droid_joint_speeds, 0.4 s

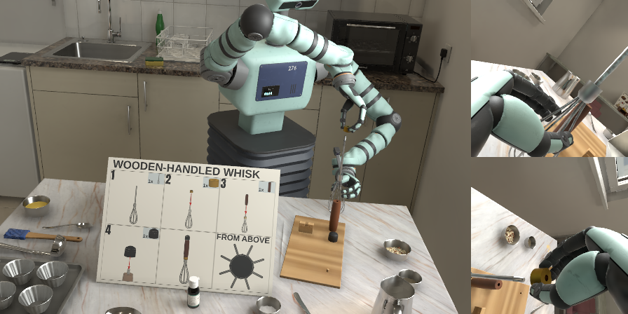R joints 131 34 -99 109 -130 92 -131, 455 10 1089, 14 -39 -91, 94 35 0, 15, tips 13 27 104, 17 56 105, 3 53 105. L joints 39 42 -75 107 103 52 4, 461 14 882, 34 -94 -5, -94 -34 -5, 22, tips 14 -19 104, 18 -53 105, 4 -56 105. Torso joints 250. Base. Camera 1472 -874 1582, -81 42 -42, 44 90 5

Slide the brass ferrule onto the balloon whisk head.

[-0.07, 0.07, 0.01, 0.14, -0.14, -0.07, 0.23, 1.00, 0.000, 0.000, 0.000, 0.000, 0.000, 0.000, 0.000, 0.000, 0.000, 0.00, 0.00, 0.00, 0.00, 0.00, 0.00, 0.00, 0.91, 0.000, 0.000, 0.000, 0.000, 0.000, 0.000, 0.000, 0.000, 0.000, 0.000, 0.000, 0.000, 0.000]
